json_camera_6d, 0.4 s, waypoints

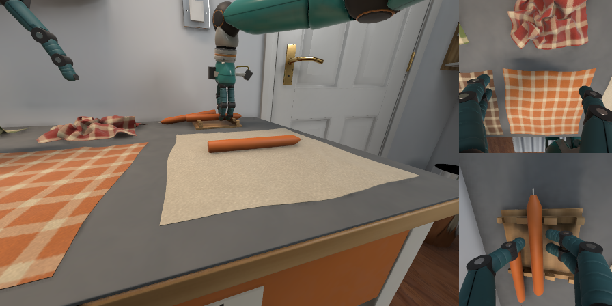R -22 -129 529, -7 84 53, 30 53 -80, 30, tips 0 -24 145, 12 23 146, -12 23 147. L -337 -129 253, 0 94 34, 98 -7 20, 126, tips 0 75 145, 12 -74 147, -12 -74 147. Base. Head -12 20. Camera 275, 0 -94 -34
{"right": {"position": [-0.022, -0.129, 0.529], "rotation": [0.952, -0.103, 0.287, 0.297, 0.528, -0.796], "gripper": 0.030, "thumb": [0.000, -0.024, 0.145], "index": [0.012, 0.023, 0.146], "middle": [-0.012, 0.023, 0.147]}, "left": {"position": [-0.337, -0.129, 0.253], "rotation": [-0.213, -0.334, 0.918, 0.977, -0.072, 0.200], "gripper": 0.126, "thumb": [0.000, 0.075, 0.145], "index": [0.012, -0.074, 0.147], "middle": [-0.012, -0.074, 0.147]}, "base": [0.000, 0.000, 0.000], "head": [-0.211, 0.351]}

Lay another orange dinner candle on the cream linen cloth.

{"right": {"position": [-0.023, -0.125, 0.532], "rotation": [0.952, -0.103, 0.287, 0.297, 0.529, -0.795], "gripper": 0.030, "thumb": [0.000, -0.024, 0.145], "index": [0.012, 0.023, 0.146], "middle": [-0.012, 0.023, 0.147]}, "left": {"position": [-0.337, -0.129, 0.253], "rotation": [-0.213, -0.334, 0.918, 0.977, -0.072, 0.200], "gripper": 0.126, "thumb": [0.000, 0.075, 0.145], "index": [0.012, -0.074, 0.147], "middle": [-0.012, -0.074, 0.147]}, "base": [0.000, 0.000, 0.000], "head": [-0.209, 0.351]}
